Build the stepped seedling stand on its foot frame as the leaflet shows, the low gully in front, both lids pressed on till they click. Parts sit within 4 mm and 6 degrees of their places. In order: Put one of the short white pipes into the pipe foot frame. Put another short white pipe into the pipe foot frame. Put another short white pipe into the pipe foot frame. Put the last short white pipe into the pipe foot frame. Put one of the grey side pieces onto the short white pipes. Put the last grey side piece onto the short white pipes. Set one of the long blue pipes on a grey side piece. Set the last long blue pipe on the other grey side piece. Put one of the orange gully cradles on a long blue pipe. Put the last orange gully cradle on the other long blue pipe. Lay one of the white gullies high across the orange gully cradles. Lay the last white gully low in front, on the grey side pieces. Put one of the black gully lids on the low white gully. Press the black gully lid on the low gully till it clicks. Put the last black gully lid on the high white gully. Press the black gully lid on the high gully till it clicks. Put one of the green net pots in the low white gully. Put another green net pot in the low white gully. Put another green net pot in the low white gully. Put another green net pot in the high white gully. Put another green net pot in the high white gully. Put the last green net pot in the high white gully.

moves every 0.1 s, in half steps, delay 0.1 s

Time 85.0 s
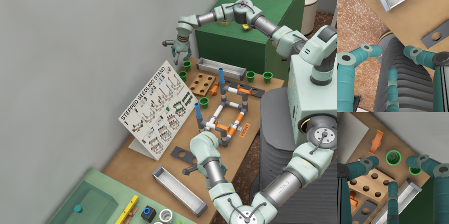C549 R457788588469594511537501593050t500467646i529516647m471517646e546724579 L486783400502600500428501570040t500528646i524486647m476486647e509734334

R456600456
R456598445
R463586452
R472570463
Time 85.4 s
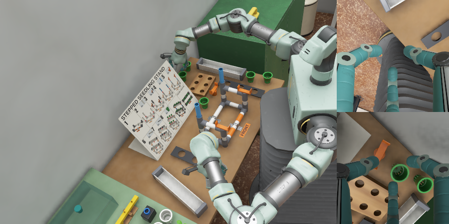C549 R449804582468594511534500594050t500467646i529516647m471517646e539732575 L485783399502600500428501570040t500528646i524486647m476486647e509734334

R486544477
hold
R500504496
hold
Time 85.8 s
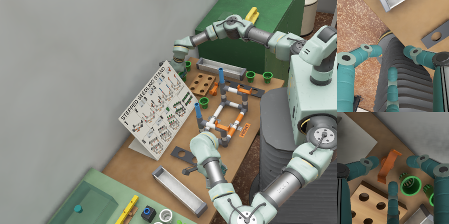C549 R446812579468594511534500594050t500467646i529516647m471517646e534738571 L485783400502600500428501570040t500528646i524486647m476486647e509734334

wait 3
R503496497
R504496495
hold
hold
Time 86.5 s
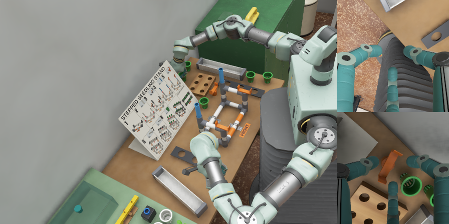C549 R446812578468594511534500594050t500467646i529516647m471517646e534738571 L485783399502600500428501570040t500528646i524486647m476486647e509734334

hold
R505508498
R507522499
R508540497
R507552499
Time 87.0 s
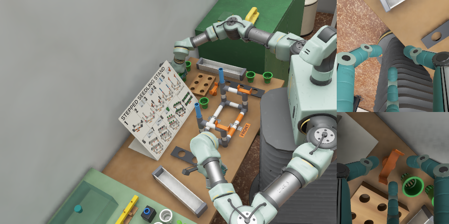C549 R447814578468594511534500594050t500467646i529516647m471517646e534738571 L486783399502600500428501570040t500528646i524486647m476486647e509734334

R503554497
R503552499
R501540498
R503530499
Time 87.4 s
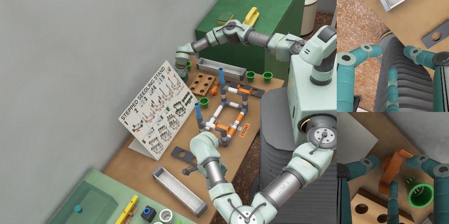C549 R447823578468594511534500594050t500467646i529516647m471517646e533744570 L485783399502600500428501570040t500528646i524486647m476486647e509734334

R503516499
hold
hold
hold
